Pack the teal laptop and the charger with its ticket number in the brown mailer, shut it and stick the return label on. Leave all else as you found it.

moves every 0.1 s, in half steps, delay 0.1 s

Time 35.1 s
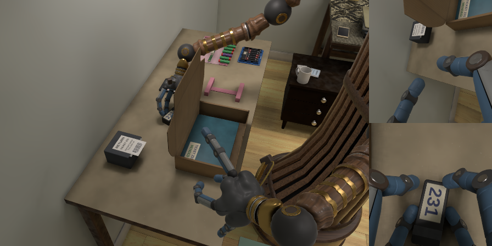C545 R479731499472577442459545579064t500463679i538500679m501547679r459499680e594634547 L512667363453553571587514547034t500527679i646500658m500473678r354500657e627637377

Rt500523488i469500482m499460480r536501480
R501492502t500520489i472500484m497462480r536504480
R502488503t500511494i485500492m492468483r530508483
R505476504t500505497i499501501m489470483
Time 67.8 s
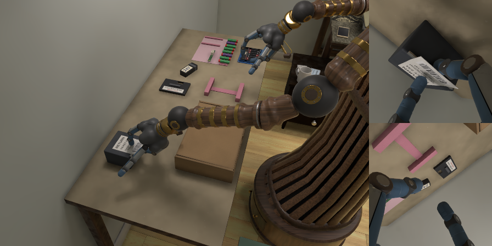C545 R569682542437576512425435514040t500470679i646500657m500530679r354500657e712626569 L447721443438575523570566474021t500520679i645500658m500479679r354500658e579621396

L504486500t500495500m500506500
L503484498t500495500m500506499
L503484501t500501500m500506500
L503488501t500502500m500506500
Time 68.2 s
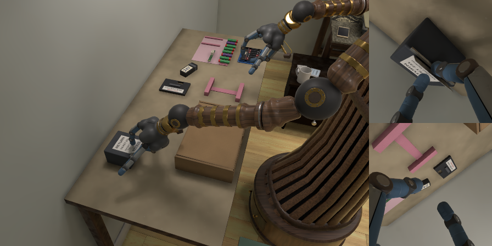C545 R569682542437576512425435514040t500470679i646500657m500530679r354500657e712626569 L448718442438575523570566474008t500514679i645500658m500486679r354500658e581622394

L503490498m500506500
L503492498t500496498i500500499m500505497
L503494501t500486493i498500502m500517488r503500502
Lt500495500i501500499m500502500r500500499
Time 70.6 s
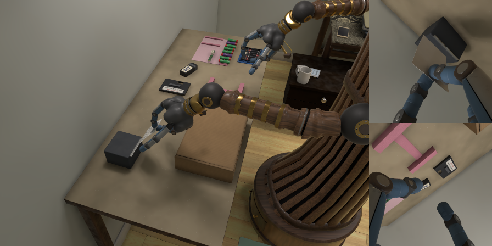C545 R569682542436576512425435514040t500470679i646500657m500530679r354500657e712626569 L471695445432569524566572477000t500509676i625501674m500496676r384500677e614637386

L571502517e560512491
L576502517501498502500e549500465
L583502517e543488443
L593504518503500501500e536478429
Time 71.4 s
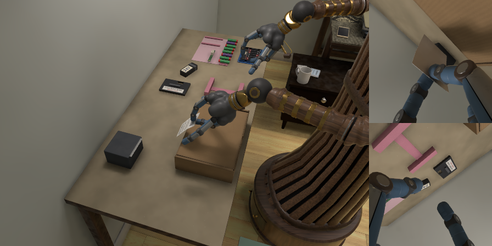C545 R569682542437576512425435514040t500470679i646500657m500530679r354500657e711626569 L508695453429566523563575479000t500509676i625501673m500496676r384500677e639637372

L599504519e501462436
L585506516500500500500e492466449
L561504512e483472461
L540502508e478478471
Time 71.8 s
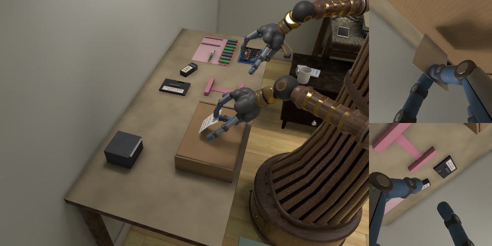C545 R569682542436576512425435514040t500470679i646500657m500530679r354500657e711626569 L529695457427565524561576480000t500509676i625501673m500496676r384500677e641629359

L520502506500502500500e485486483
L508502502e494494494
Le498498497
hold
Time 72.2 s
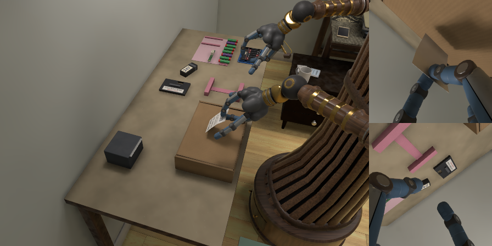C545 R569682542437576512425435514040t500470679i646500657m500530679r354500657e711626569 L534695458427564524561576479000t500509676i625501673m500496676r384500677e639627355

hold
L501506502
L501514502501500497500
L503526501500500496500
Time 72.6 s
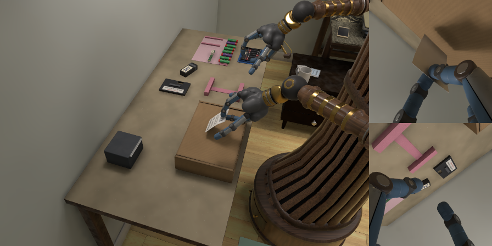C545 R569682542437576512425435514040t500470679i646500657m500530679r354500657e711626569 L534696458428565524561576479000t500509676i625501673m500496676r384500677e638627356

L502536499497500495500
L502542499498500492500
L503542501498500492500
L504538502496500490500
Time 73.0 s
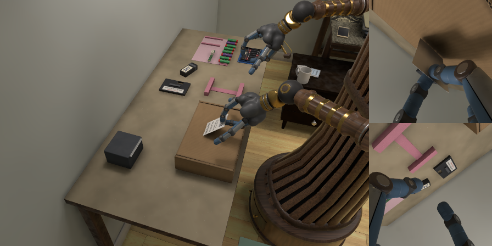C545 R569682542437576512425435514040t500470679i646500657m500530679r354500657e711626569 L534704458430568523565573479000t500509676i625501673m500496676r384500677e637628357

L504532500495500489500
L504526500494500487500
L503522501496500486500
L503514501498500489500
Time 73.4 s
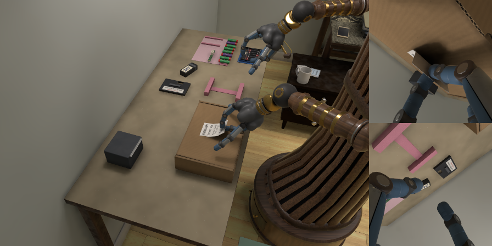C545 R569682542437576512425435514040t500470679i646500657m500530679r354500657e711626569 L534712458436574521570567476000t500509676i625501673m500496676r384500677e633629359

L502506499499500494500
L503502501498500497500
hold
hold
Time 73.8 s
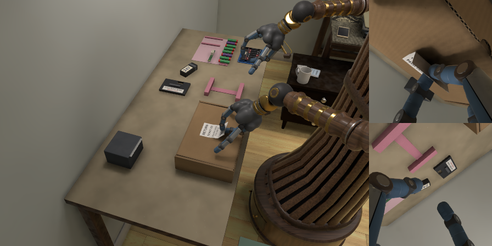C545 R569682542437576512425435514040t500470679i646500657m500530679r354500657e711626569 L535714458441578520574563476000t500509676i625501673m500496676r384500677e630628360

hold
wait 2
L499498498
hold
hold
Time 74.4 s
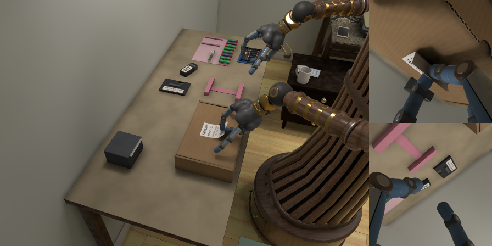C545 R569682542437576512425435514040t500470679i646500657m500530679r354500657e711626569 L535714458441578520574563475000t500509676i625501673m500496676r384500677e630628360

L497498499498500497500t500483489m500528478
L494496501496500493500t500494497m500510494
L488492503494500487500t500501500m500499500
L482490504494500483500t500501500m500499500
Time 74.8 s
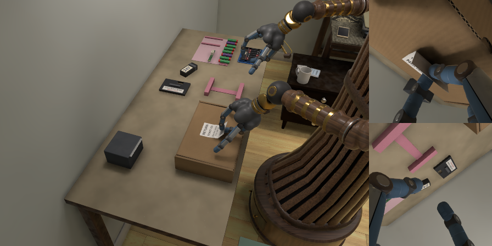C545 R569682542436576512425435514040t500470679i646500657m500530679r354500657e711626569 L534714458443580519576560475000t500510677i625501673m500496676r384500677e627628361

L480490505494500478500t500502499m500498499
L482492504492500475500t500502499m500498499
L483494503490500473500t500506500i504500498m500493499r495500497
L487498506489500471500t500515501i511500492m500484501r484500491
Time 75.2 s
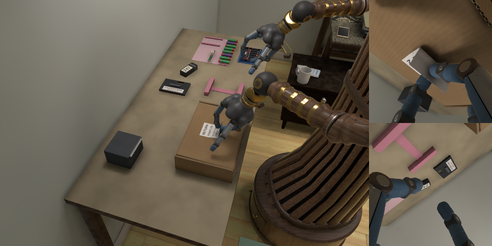C545 R569682542437576512425435514040t500470679i646500657m500530679r354500657e711626569 L530712459456589515584546472000t500512676i625501673m500493676r384500677e617627364

L493502507487500468500t500523502m500479503r483500490
L496506505488500465500t500525501i510499492m500480503r484500490
L496508505488500465500t500520501i512499491r487500491
L497512502489500467500t500513500i510500492r490500493
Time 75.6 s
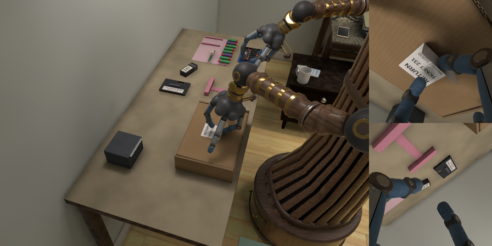C545 R569682542437576512425435514040t500470679i646500657m500530679r354500657e711626569 L529713460479598507592522469041t500534678i635500666m500474678r367500667e604627372

L499514503488500470500t500506500r492500494
L501514502490500473500t500501500i502500498r494500495
L503510501493500481500t500497501i504500496
L503508501495498489500t500494501
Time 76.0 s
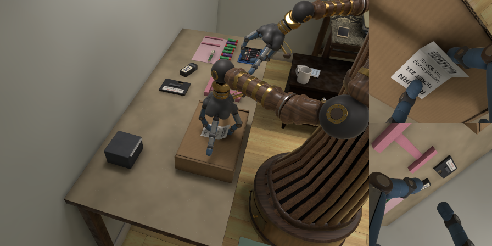C545 R569682542437576512425435514040t500470679i646500657m500530679r354500657e711626569 L529717460503600499595497468060t500547678i642500661m500468679r356500659e592625382

Lt500495498i502500498m500513495r502500501
Lt500483492i498500501m500527486r507500506
Lt500474487i495500504m500537476r508500506
Lt500478490i493500505m500527482r508500506
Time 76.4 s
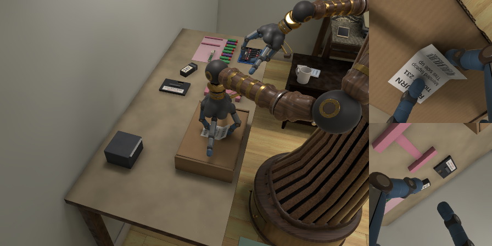C545 R569682542436576512425435514040t500470679i646500657m500530679r354500657e712626569 L529718460508600497594491468041t500541676i641500662m500480674r357500660e590624385

Lt500486495i495500504m500514493r508500506
Lt500496500i499500501m500503502r507500505
L504500500t500507504i505500496m500487511r501500501
L506500499t500524508i509500493m500463517r492500494
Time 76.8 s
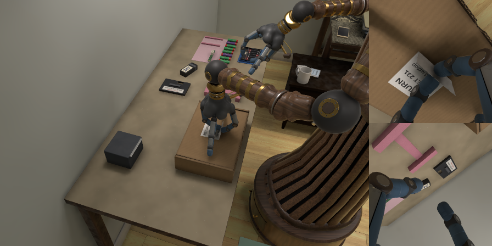C545 R569683542437576512425436514040t500470679i646500657m500530679r354500657e711626569 L529718460508600497595491469000t500520669i631500670m500504659r367500667e589624385

L510498496t500533510m500439517r488500491
L510500496t500536508i508500493r489500492
L510498496t500528502m500463505
L514502496t500538503i508500493m500509499r499500500
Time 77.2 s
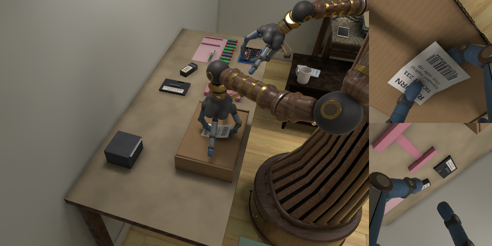C545 R569682542437576512425435514040t500470679i646500657m500530679r354500657e712626569 L530718459508600497595492469069t500549678i636500666m500461676r357500660e591625384

L511504495t500520503i505500496m500514495r505500505
L511506495t500496502i501500499m500531487r508500507
L509500495t500483500i496500503m500520490r510500508
L510498496t500482498i495500504m500510495r508500506
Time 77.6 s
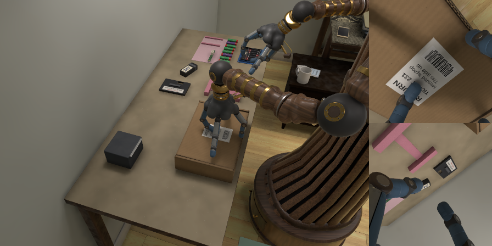C545 R569683542437576512425435514040t500470679i646500657m500530679r354500657e711626569 L532718459508600497595492469089t500578682i637500665m500469671r359500662e592625383

L512498497t500510497i512500490m500461512r492500493
L512498497t500509498
L511498498t500503498
L510500496t500490499i504500496
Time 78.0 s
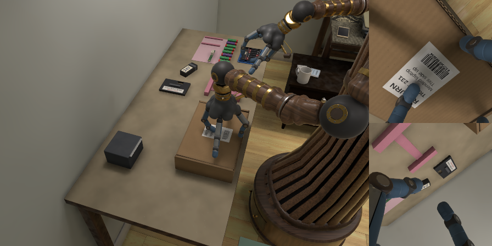C545 R569682542436576512425435514040t500470679i646500657m500530679r354500657e712626569 L534718458508600497595492469098t500573680i642500661m500456675r358500661e594626382

L510502496t500497500m500491503r499500499
L510504496t500490499i498500502m500508499r503500502
L510504496t500495500i501500499m500490502r500500499
L511504495m500489502r499500499
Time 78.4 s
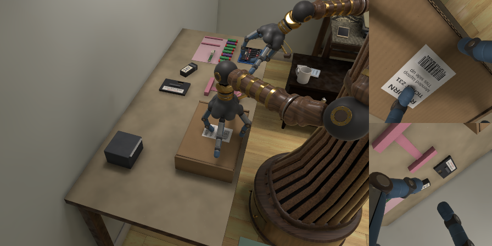C545 R569682542436576512425435514040t500470679i646500657m500530679r354500657e711626569 L536717458507600498595493469100t500566679i645500658m500446677r355500658e596626380

L511502495m500484503
L508504498i503500497m500485503
Lm500486503
L502504499m500486503
